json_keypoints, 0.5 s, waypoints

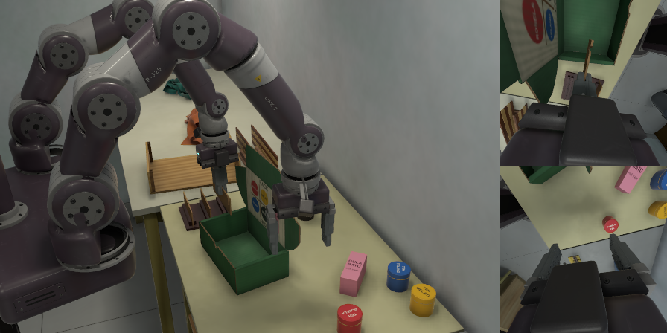R 414 -286 216, -1 0 -100, 94 -33 -1, 94. L 441 95 139, -2 -11 -99, -99 15 1, 2. Base. Camera -67 -955 821, 44 77 -47, 86 -51 -4
{"right": {"points": [414.8, -286.4, 336.1, 360.3, -267.2, 216.4, 468.0, -304.6, 215.7]}, "left": {"points": [443.8, 108.3, 258.7, 430.2, 96.7, 139.5, 451.8, 93.3, 139.4]}, "base": [0.0, 0.0, 0.000]}

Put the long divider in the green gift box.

{"right": {"points": [415.7, -286.9, 335.0, 361.3, -267.6, 215.3, 468.9, -305.1, 214.6]}, "left": {"points": [430.8, 11.6, 244.6, 419.0, -2.0, 125.5, 439.0, -3.5, 125.4]}, "base": [1.2, 0.5, 0.000]}
